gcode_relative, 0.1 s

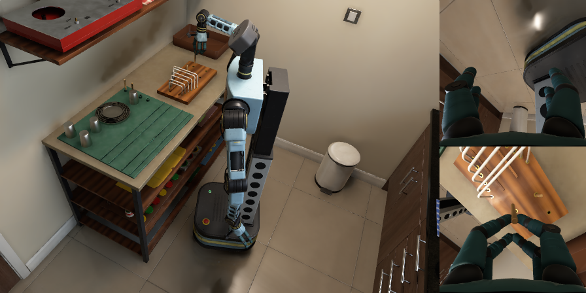R 314 -571 1059, 4 9 -99, 49 -87 -6, 3, tips 18 -7 131, 19 12 131, -19 5 130, -19 -6 130. L -64 328 481, -31 -5 -95, 70 -68 -19, 112, tips 19 66 131, 19 -66 131, -19 -66 131, -19 66 131. Base. Camera 133 1258 2128, -1 -70 -72, -99 -8 10

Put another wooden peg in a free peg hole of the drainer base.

T1 G91 G1 X-6.4 Y-2.7 Z-19.6 A-1.2 B0.4 C0.9 S0.0
